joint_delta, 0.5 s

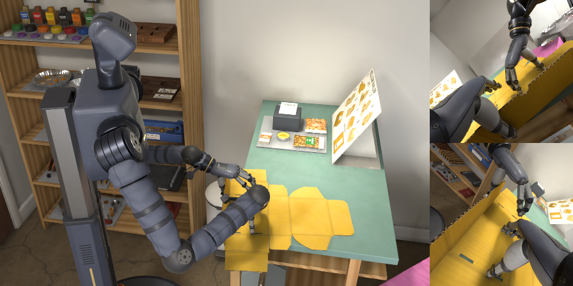R joints 24 28 -36 98 63 -73 -46, 464 -89 856, 1 2 -100, 17 99 2, 90, tips 15 -6 125, 21 99 125, 4 99 125, -12 99 122, -27 98 105. L joints -11 12 -31 120 -9 -42 15, 437 25 888, 42 -18 -89, -81 36 -46, 96, tips 16 10 123, 21 -102 125, 4 -106 126, -13 -106 122, -28 -103 103. Torso joints 775. Base. Camera 208 -1282 1951, 9 84 -54, 99 -12 -2

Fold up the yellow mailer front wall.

R504494488484489492501483t500513502i500492501m500496500r500500500l500501499 L618503446464568268531499t499497501i500496499m500500500r500500500l500499500 B500500500
